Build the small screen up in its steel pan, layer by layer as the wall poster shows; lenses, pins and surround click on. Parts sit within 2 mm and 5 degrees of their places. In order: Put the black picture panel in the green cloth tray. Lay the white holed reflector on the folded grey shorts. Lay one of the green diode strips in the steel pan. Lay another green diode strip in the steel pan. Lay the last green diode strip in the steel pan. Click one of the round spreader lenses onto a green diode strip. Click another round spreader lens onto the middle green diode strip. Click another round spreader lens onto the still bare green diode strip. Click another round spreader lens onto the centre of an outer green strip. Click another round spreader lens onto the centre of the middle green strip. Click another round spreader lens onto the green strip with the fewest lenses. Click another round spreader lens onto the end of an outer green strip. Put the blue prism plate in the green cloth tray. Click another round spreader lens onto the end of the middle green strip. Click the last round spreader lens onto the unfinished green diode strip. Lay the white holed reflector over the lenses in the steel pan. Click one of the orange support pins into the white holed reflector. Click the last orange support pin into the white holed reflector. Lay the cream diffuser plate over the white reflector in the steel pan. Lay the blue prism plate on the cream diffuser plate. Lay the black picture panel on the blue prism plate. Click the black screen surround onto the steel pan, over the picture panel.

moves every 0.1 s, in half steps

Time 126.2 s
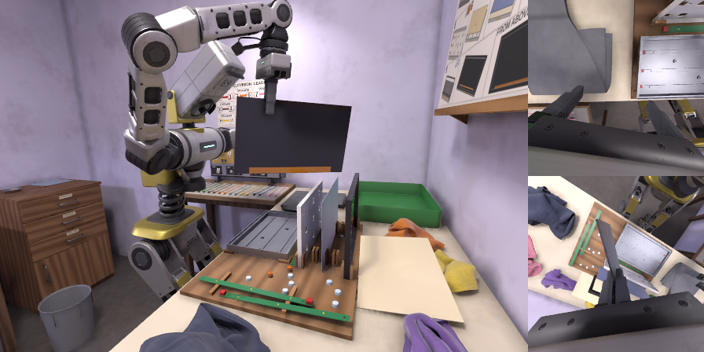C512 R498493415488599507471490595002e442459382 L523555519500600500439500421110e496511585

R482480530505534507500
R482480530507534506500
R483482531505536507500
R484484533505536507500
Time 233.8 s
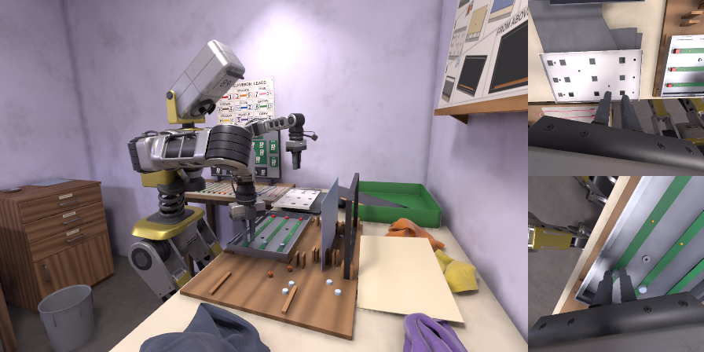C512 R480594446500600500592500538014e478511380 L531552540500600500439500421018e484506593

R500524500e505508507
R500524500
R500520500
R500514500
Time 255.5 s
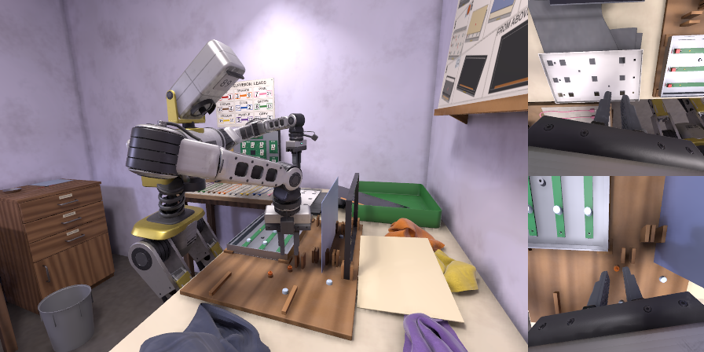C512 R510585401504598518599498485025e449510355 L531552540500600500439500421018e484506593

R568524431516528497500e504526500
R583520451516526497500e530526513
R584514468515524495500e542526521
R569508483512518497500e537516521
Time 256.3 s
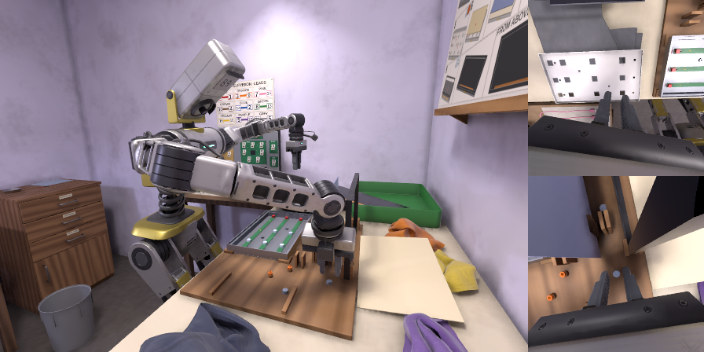C512 R533590389513594531592500461025e458517360 L532552540500600500439500421018e484506593

R500500500
R499500498500500500500
hold
hold
R501504502
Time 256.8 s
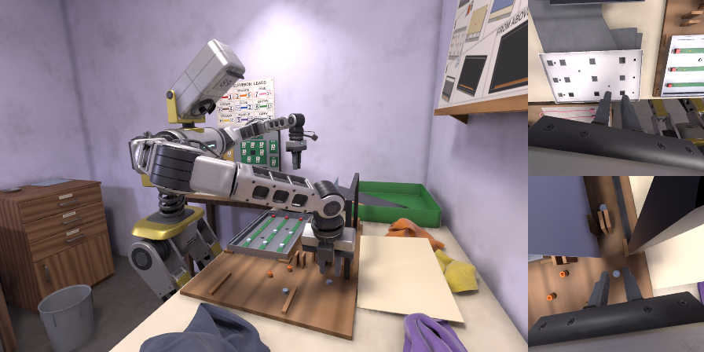C512 R533590389513594531592500462025e458517359 L532552540500600500439500421018e484506593

R499510503
R498516501
R498522501
R498522501
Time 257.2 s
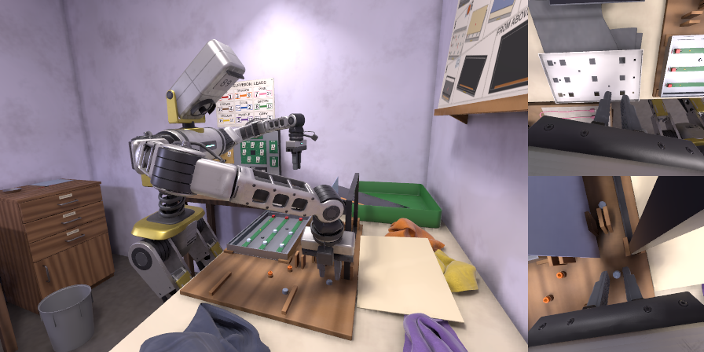C512 R532593389513594532592500461025e458518360 L532552540500600500439500421018e484506593

R498520501
R500514500
R500510500
hold
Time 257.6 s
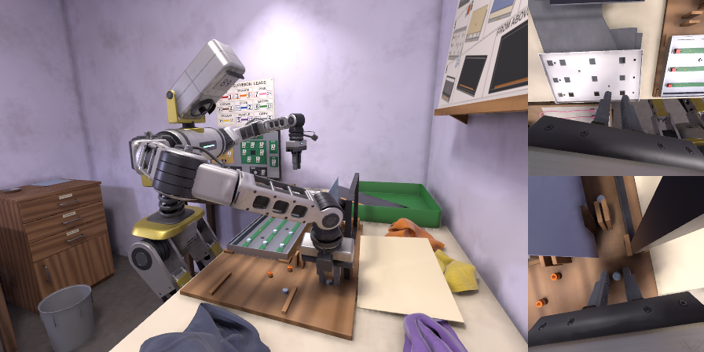C512 R532596389513594531592500461025e458520360 L532552540500600500439500421018e484506593

hold
R500500500500500500475
hold
hold
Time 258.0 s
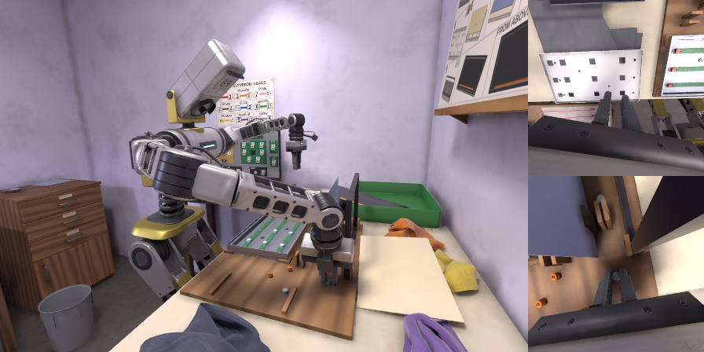C512 R532596389513594531592500461014e458520360 L532552540500600500439500421018e484506593

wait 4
R496492502
R489480505501498502500
R470466511502494504500
R448458521504492505500
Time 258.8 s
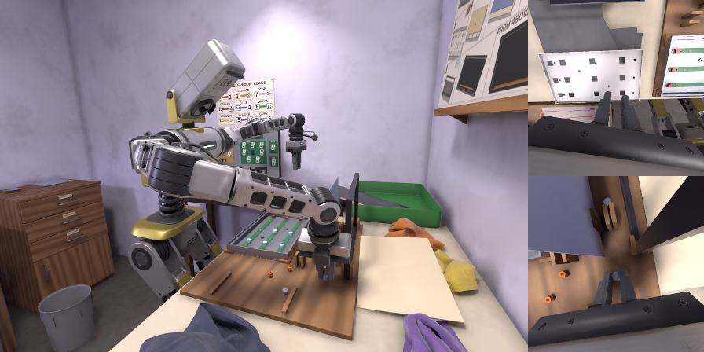C512 R529592390511594532593501463014e456518358 L532552540500600500439500421018e484506593

R428456536505486507500
R419462550508480508500
R419472566508476508500
R425482578507474506500
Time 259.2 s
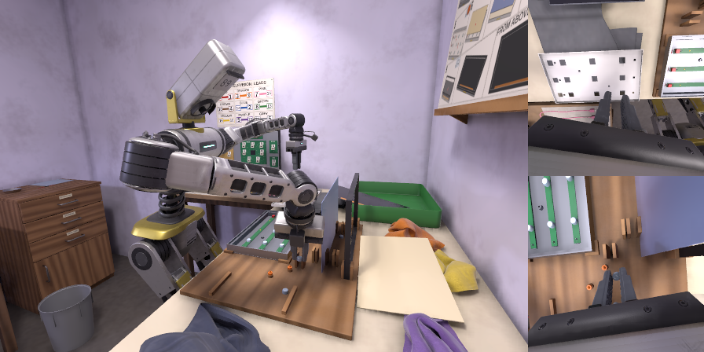C512 R513584400503593537597507476014e447514354 L532552540500600500439500421018e484506593

R434490588506472504500
R441494595505472502500
R450498600505472502500e531492515
R457498602504472500500
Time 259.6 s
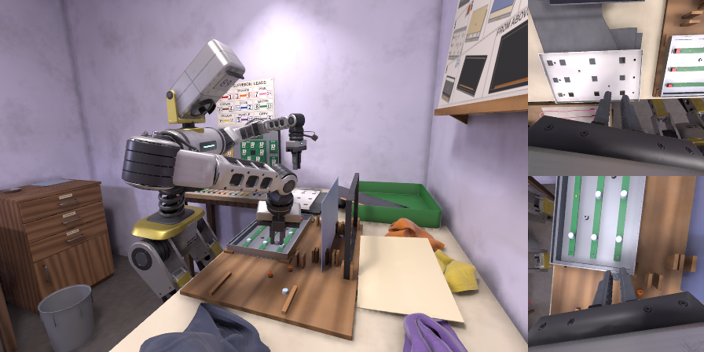C512 R501583420494592540600509496014e450513355 L531552540500600500439500421018e484506593

R464498603502472499500
R469496603501472497500
R474498605503474497500
R478498605502474495500
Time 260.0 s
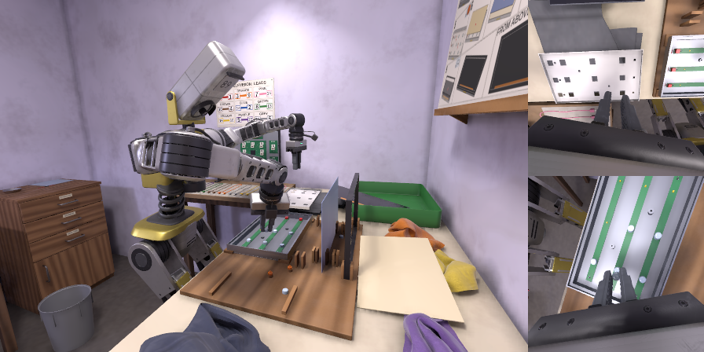C512 R494582442487591539598507516014e462513363 L532552540500600500439500421018e484507593

R480500605499474494500
R480504600497476493500
R483514586496480491500
R488522567496484491500
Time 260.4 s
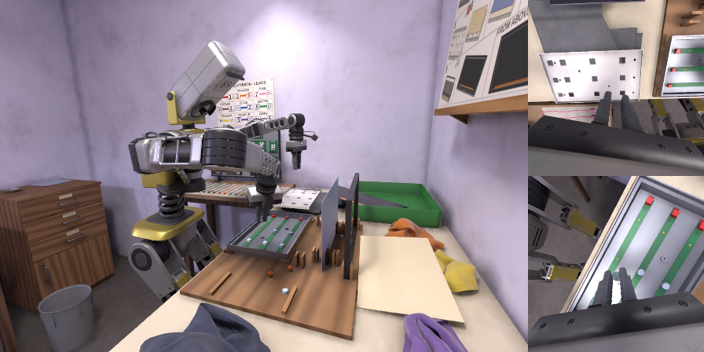C512 R490583463485593534594503534014e477512378 L532552540500600500439500421018e484507593

R493526540497490493500
R497522519
R500512504499498498500
hold
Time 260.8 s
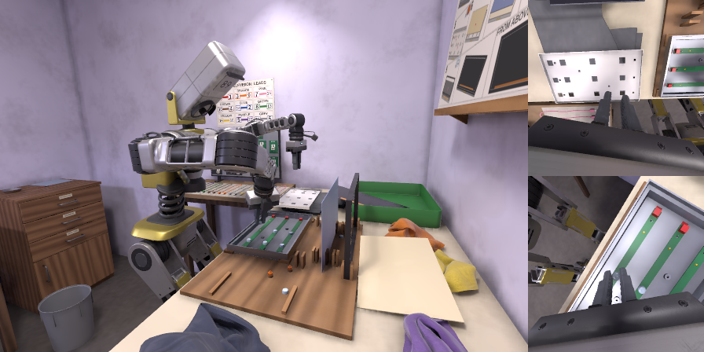C512 R488588469487594532592500538014e481514384 L532552540500600500439500421018e484507593

hold
R499506498
R499516498
R498526501
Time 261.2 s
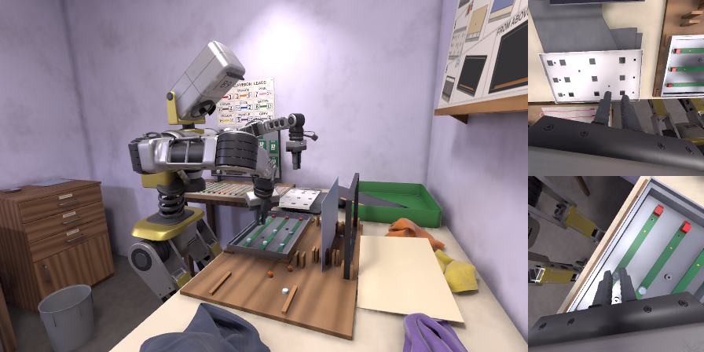C512 R488589469487594532592500538014e481515384 L532552540500600500439500421018e484507593

R498530501
R500528500
R500526500
R500522500
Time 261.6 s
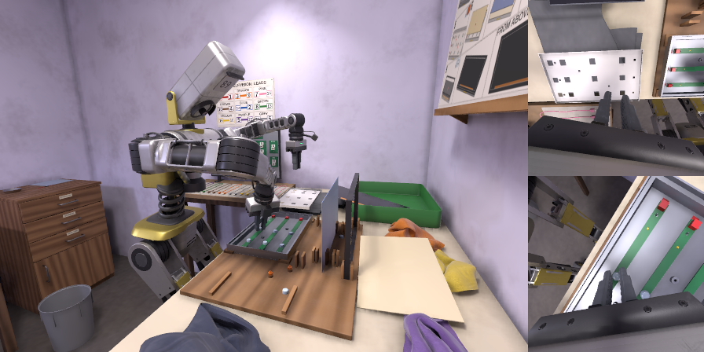C512 R488594469487594532592500539014e482517385 L531552540500600500439500421018e484507593

R500524500
R500520500
R500516500
R500510500
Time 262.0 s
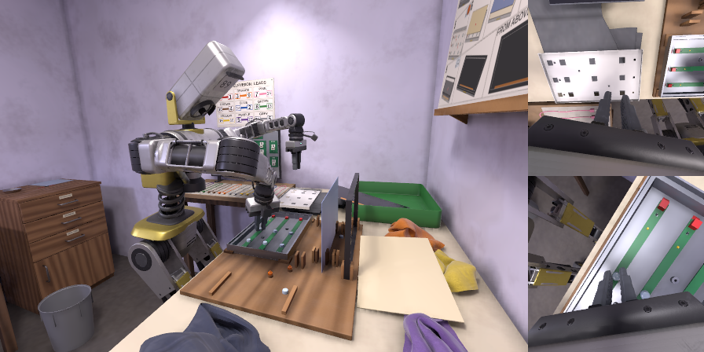C512 R488594469487594532592500538014e482518385 L531552540500600500439500421018e484507593

R500506500
R500504500
hold
hold
hold
R500500500
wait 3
R500500500500500500511
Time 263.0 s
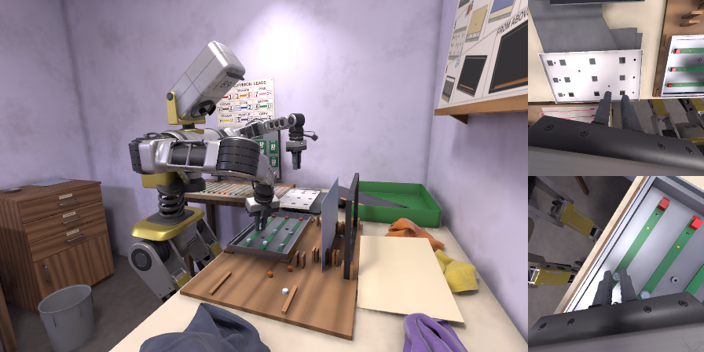C512 R488594469487594532592500538014e482517385 L532552540500600500439500421018e484507593

hold
hold
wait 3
R500498500
R502492499
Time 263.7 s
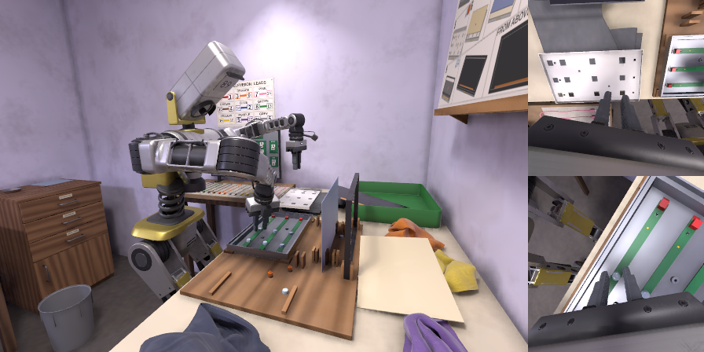C512 R488594469487594532592500538025e482517385 L532552540500600500439500421018e484507593

R502482495497496499500
R502474490496488495500
R504472485494480492500
R506478480491472489500
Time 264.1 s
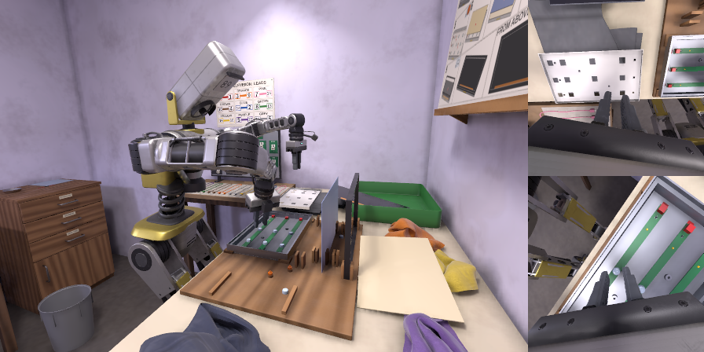C512 R489589467488595528589498546025e481514385 L532552540500600500439500421018e484507593

R507484475489466490500
R506488473489464490500
R506490469490464491500
R505492467490464491500
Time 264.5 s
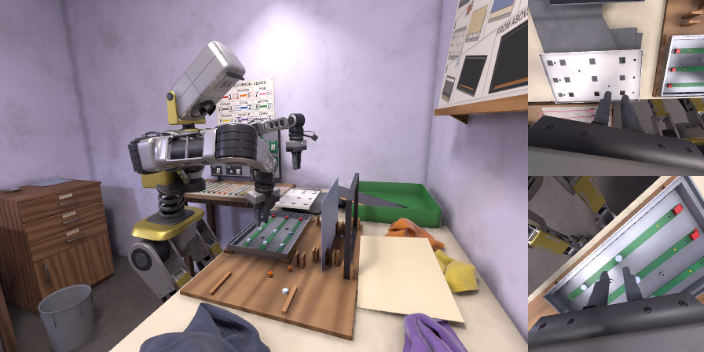C512 R490586461489598517574496567025e481509385 L532552540500600500439500421018e484507593

R505492467492464491500
R505494467492464491500
R507494466491464493500
R506496465491464493500
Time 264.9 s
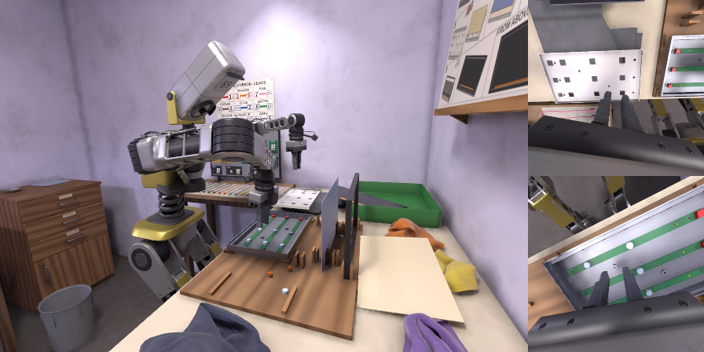C512 R492584454492599508553497585025e480507383 L532552540500600500439500421018e484507593

R506496465491464493500
R505498465491464493500
R505500465491464495500
R504500463491462495500
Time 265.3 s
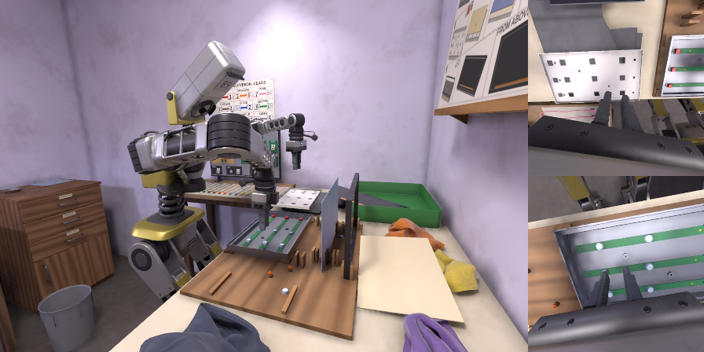C512 R493584446495600500528501596025e478505381 L532552540500600500439500421018e484507593

R506498463493462494500
R505498465492464497500e488486488
R506500465492464497500e489486490
R506502465492462497500
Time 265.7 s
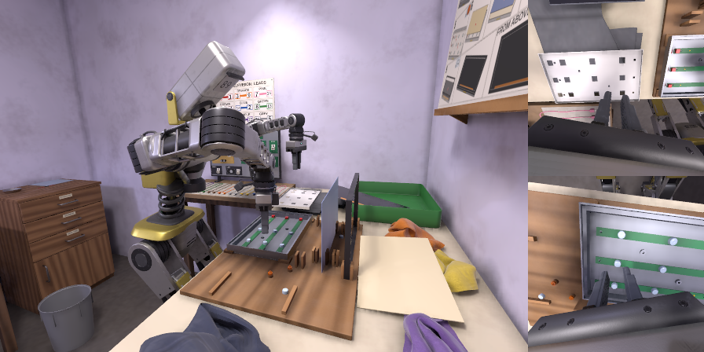C512 R494584439499600494501506600025e475503378 L532552540500600500439500421018e484507593

R505500465492462497500
R505500465492464497500
R505500467492464497500
R506502465491462500500
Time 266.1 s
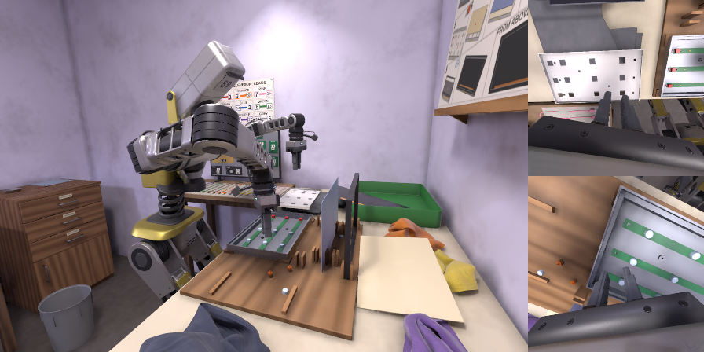C512 R495584431504599488474512596025e472501374 L532552540500600500439500421018e484507593

R506502465491462500500
R507502466492464497500
R505502467492464497500
R505502467491462500500
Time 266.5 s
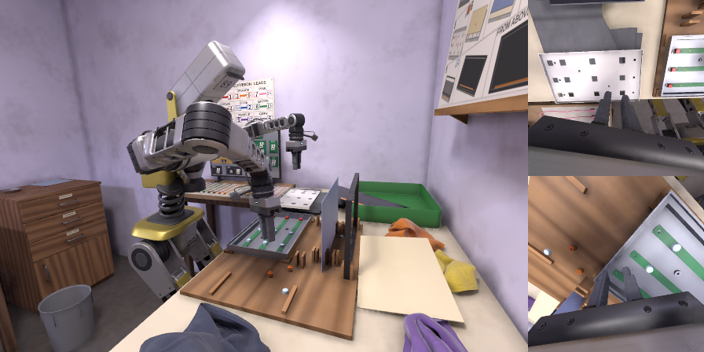C512 R496584424509598484449518584025e469501371 L532552540500600500439500421018e484507593

R506502469491462500500e484490489
R506502469491464500500
R507500471491464500500
R507500471489462500500
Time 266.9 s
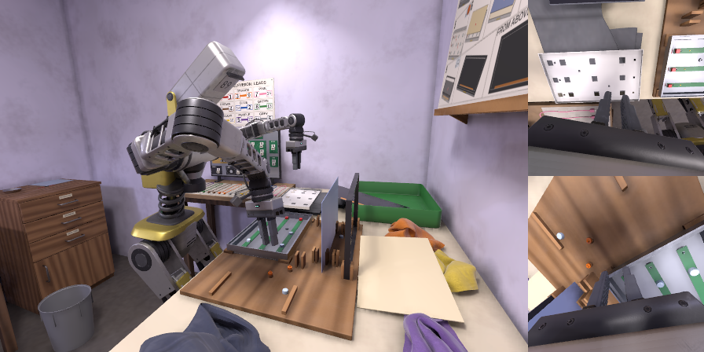C512 R498585417514597481428523565025e465499368 L531552540500600500439500421018e484507593

R506500469489462500500
R507502471489464500500
R507502471491464500500
R507502471489464500500
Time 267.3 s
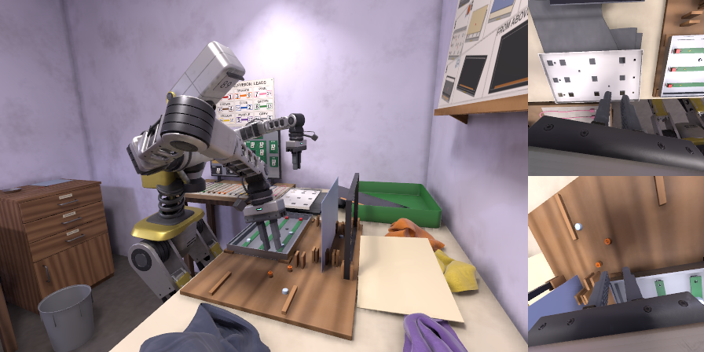C512 R499585411520596478413527541025e461499365 L532552540500600500439500421018e484507593

R508500473489464500500e478512479
R508500473489464500500e474516476
R506500473489464500500e475522478
R506500473487464499500e475518478
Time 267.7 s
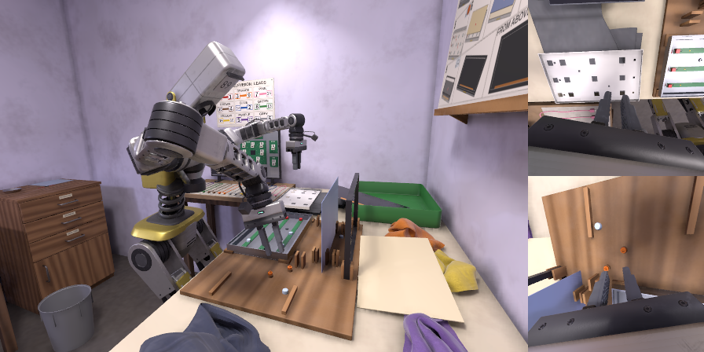C512 R501585405526594477405529514025e456501361 L532552540500600500439500421018e484507593

R506502473487464499500e473516479
R506502473487464501500e472520480
R507500475487464501500e472514482
R507498475487464499500e470514482
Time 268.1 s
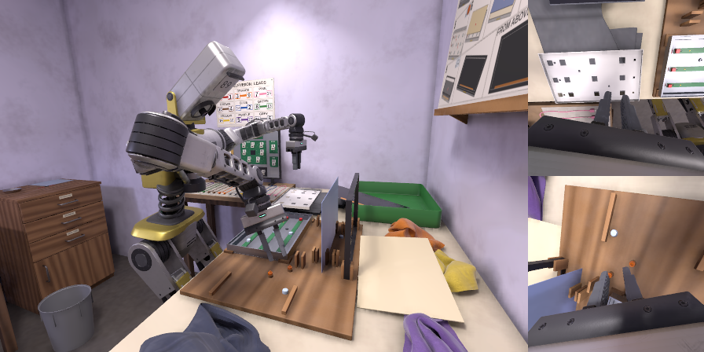C512 R502585399532592476405529485025e450505356 L532552540500600500439500421018e484507593

R507500475487464499500e468518481
R507500475485464500500
R507500475485466500500
R507500475484466498500e470516487
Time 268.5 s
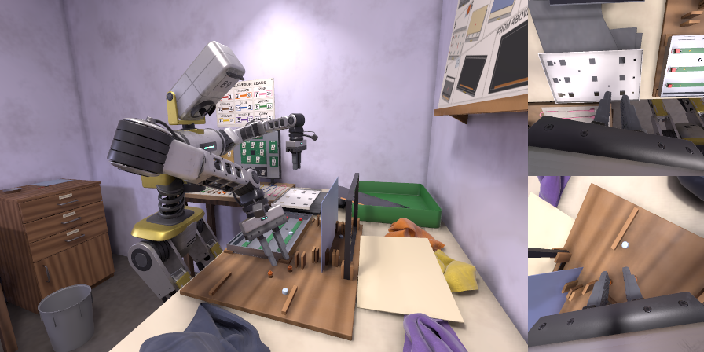C512 R503585394538589475413526458025e444507353 L532552540500600500439500421018e484507593

R507500475484466498500e468518486
R505500476482466499500e470508487
R505498476482466499500e466512487
R505498476482466499500e465520489
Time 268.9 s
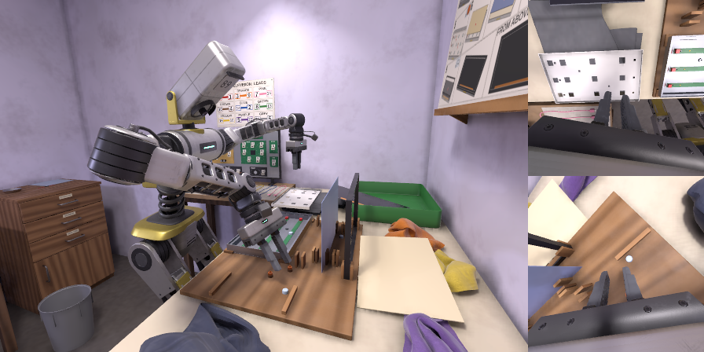C512 R505585389546586475427520434025e437511351 L532552540500600500439500421018e484506593

R505500476482466499500e465514489
R505498476482466499500e466514493
R502498480485472500500e469516494
R502500488491486500500e483510496
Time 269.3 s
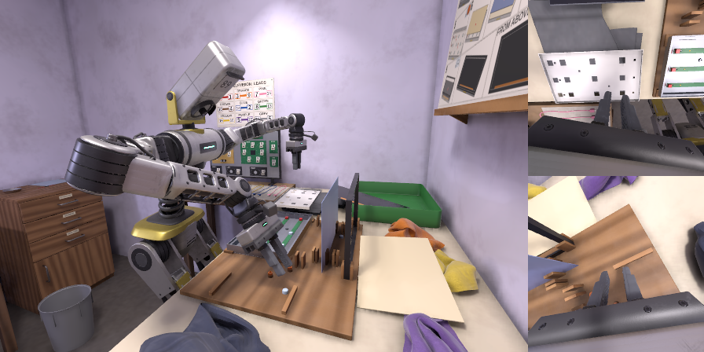C512 R505585384552582476445511417025e430514349 L532552540500600500439500421018e484507593

hold
hold
R498500501500500500500
R498500496496494500500
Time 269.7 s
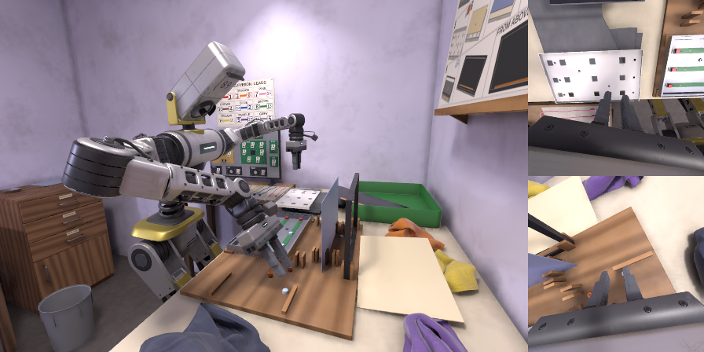C512 R505585384552582476447510416025e430514348 L532552540500600500439500421018e484507593

R501500487489484500500
R503500481485478500500
R504500483487478499500
R502500488491484500500
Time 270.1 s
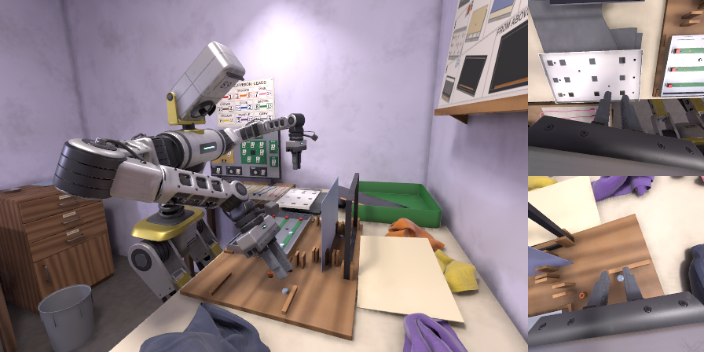C512 R506585381556580476459502409025e426515348 L532552540500600500439500421018e484507593

hold
hold
hold
R499498503
R500498504
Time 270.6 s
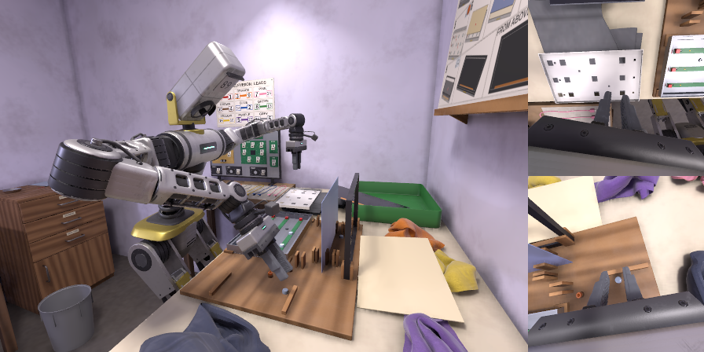C512 R506585380556579477462500408025e425515348 L532552540500600500439500421018e484507593

R500500504
hold
R499500503
hold
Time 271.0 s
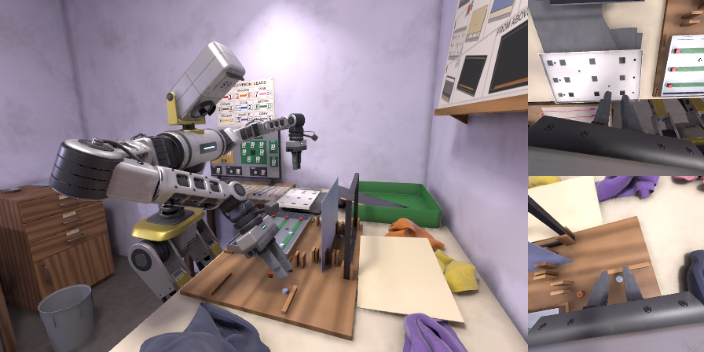C512 R506584381556579477462500408025e425515348 L532552540500600500439500421018e484507593

hold
hold
R500502500
R500504500
R499506498
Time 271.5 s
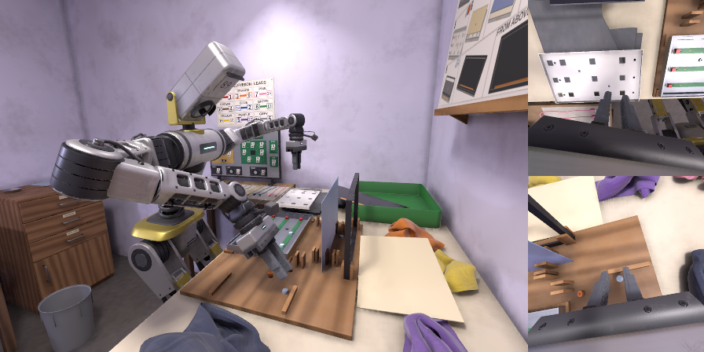C512 R506585381556579477462500408025e426515348 L532552540500600500439500421018e484507593

hold
hold
R500502500
R500506500
R500510500
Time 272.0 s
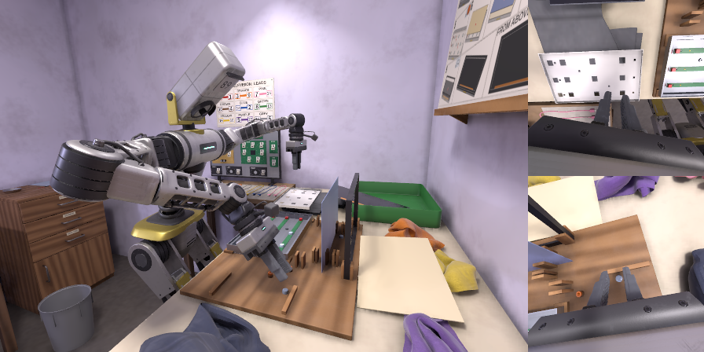C512 R506586381557579477462500408025e426515348 L532552540500600500439500421018e484507593

R498518501
R499526503e506518499
R500528500e504522500 Le502502499
R500526500e505518502
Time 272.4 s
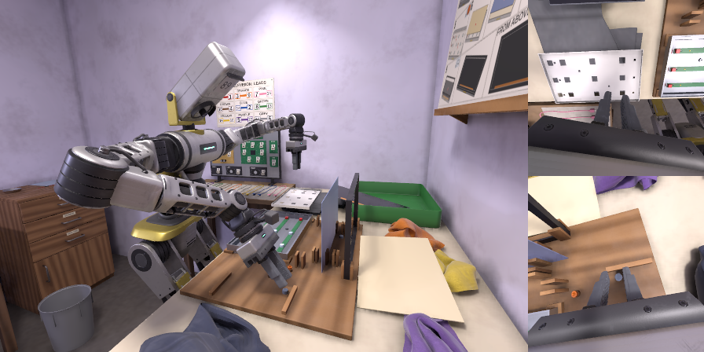C512 R505591381556579477462500408025e427518348 L532552540500600500439500421018e484507593

R500522500
R500518500
R500512500
R500508500
